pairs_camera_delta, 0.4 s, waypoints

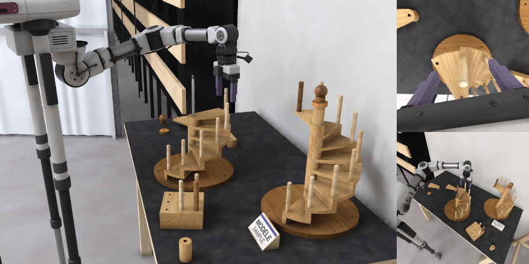R 103 -136 1575, 1 93 36, 47 32 -82, 88. Base. Camera 746, 0 -93 -36

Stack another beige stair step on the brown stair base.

position x=+0 y=-4 z=-2 rotation rx=+0.1 ry=+0.0 rz=+0.0 | base forward=+0 left=+0 turn_left=+0.0
